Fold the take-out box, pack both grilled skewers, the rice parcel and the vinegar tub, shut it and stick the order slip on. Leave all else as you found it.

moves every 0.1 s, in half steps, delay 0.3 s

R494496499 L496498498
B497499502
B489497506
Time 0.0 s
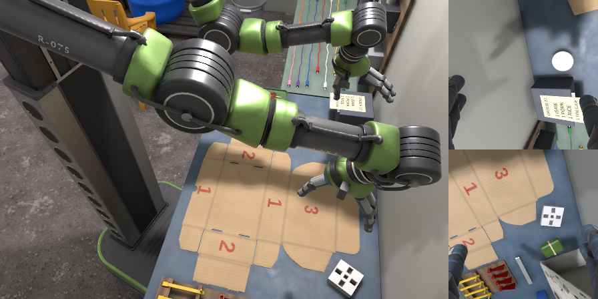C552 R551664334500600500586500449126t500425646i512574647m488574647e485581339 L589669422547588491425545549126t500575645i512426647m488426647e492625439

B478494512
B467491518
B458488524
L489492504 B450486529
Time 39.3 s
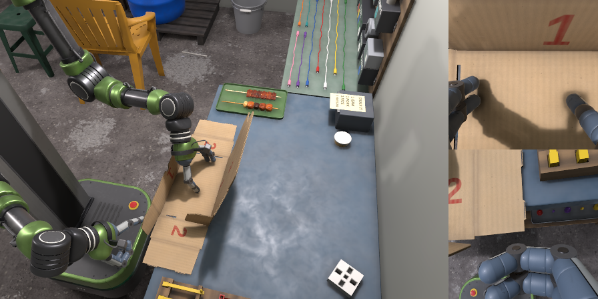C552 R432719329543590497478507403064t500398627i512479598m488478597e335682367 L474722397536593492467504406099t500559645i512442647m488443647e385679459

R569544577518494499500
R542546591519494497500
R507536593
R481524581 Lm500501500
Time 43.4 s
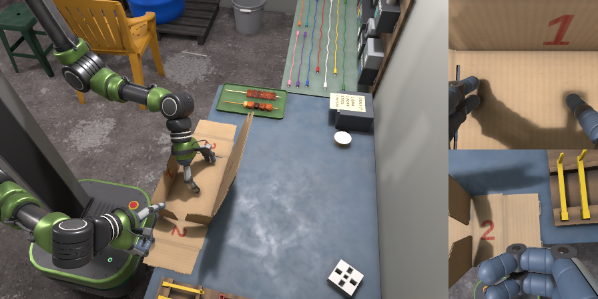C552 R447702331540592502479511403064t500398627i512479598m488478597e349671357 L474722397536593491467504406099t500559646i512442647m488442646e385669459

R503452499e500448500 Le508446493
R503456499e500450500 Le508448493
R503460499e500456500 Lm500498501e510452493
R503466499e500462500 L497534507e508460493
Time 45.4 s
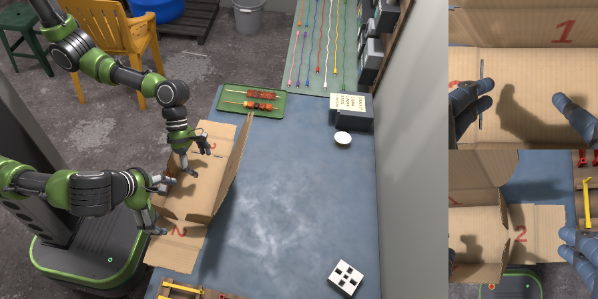C552 R455690349537593497481504402115t500417641i512549647m488548647e350652359 L471712403536593493468506406064t500541646i512460647m488459647e381650462

R541534599492496503500t500513501 L461468592492496499500t500494499i500504499m500505499
R538534596492496503500t500513500 L457478597491496500500t500504501i500497501m500498501
R533544583495496506500t500512500 L456484599491496500500m500494501
R525560562498496510500t500512500 L457488597491496500500t500507501
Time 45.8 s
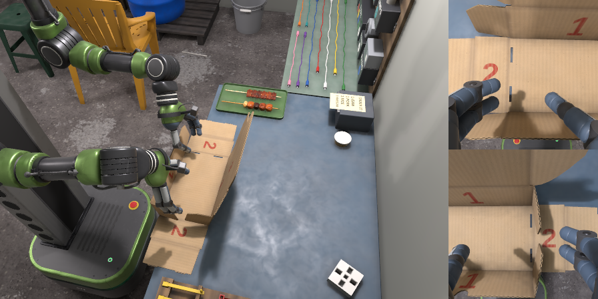C552 R463696365534594494483499401103t500429645i512550646m488549647e354651360 L465702416537592490469502405045t500530644i512469646m488467646e371652468

R516574538501498513500t500503501i500497501m500498500 L457494592492496499500i500498500
R508580517502498514500t500512501i500490500m500490499 L457502586494496499500
R503580503505500513500t500502500i500499500m500500499 L455520565496498498500
R498576499506500511500t500511500i500495500m500495500 L456536544496498498500
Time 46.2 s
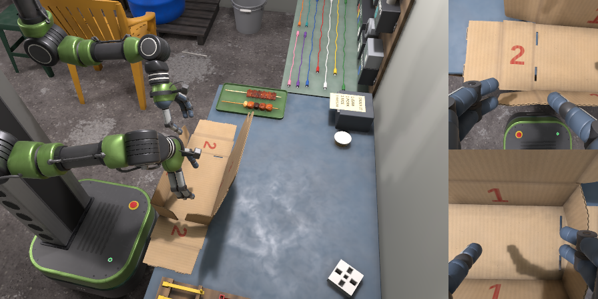C552 R468704379530595491486496401088t500445645i512550646m488549647e361650363 L458699433537592485471496404057t500537646i512464647m488463647e359652471

R499562497503500508500t500499499i500506500m500506500 L461546524
R496550498 L467544514499500497500
R500544500497500503500 L477530507501500498500
R497542501493500501500
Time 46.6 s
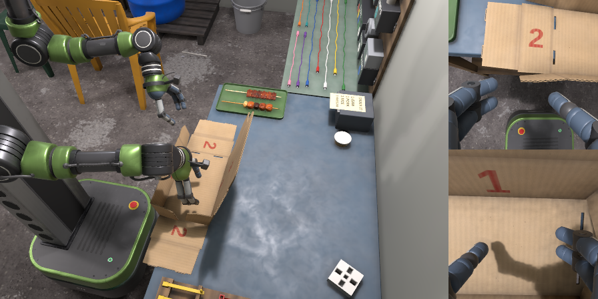C552 R469717380523597494486497401076t500452646i512545647m488545646e368648363 L451703443538591483472493404058t500538646i512463647m488463647e349651470

R497538501
R496538498492500503500t500497501
Rm500500501
Rt500495502
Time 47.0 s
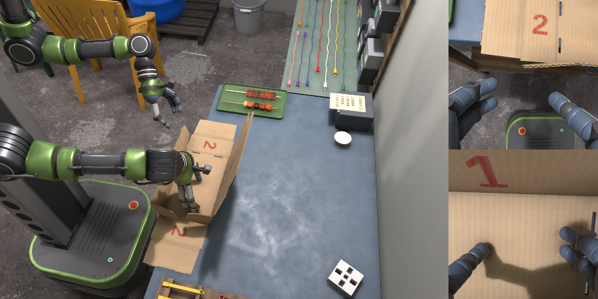C552 R469722380522597493487496401081t500451644i512549647m488550646e371647363 L447707445539590483472494404058t500538646i512463647m488463647e345650469

hold
Rt500494502
Rt500493502
L504502500
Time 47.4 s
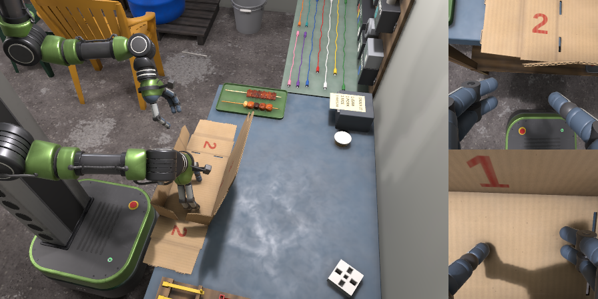C552 R469722381522597494487497401081t500452644i512550647m488551646e372646363 L447707445539590483472494404058t500538646i512463647m488463647e345650469

Rt500492502 L509504500
Rt500492501 L511504500
Rt500491501m500500501
hold
